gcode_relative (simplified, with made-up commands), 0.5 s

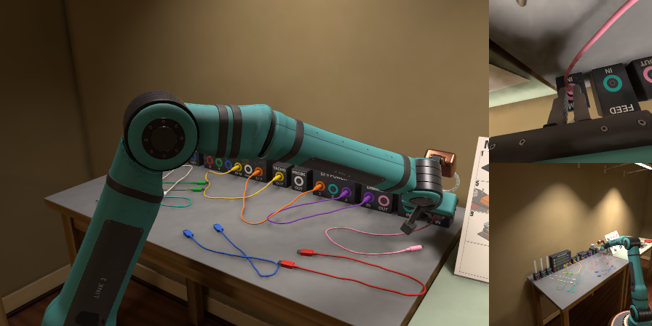R 961 -180 47, 71 26 -65, -34 94 0, 10. Camera 23 -783 561, 50 80 -34, 84 -54 -3

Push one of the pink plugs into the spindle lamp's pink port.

G91 G1 X9.1 Y2.9 Z0.0 A0.0 B0.0 C0.0 S0.3
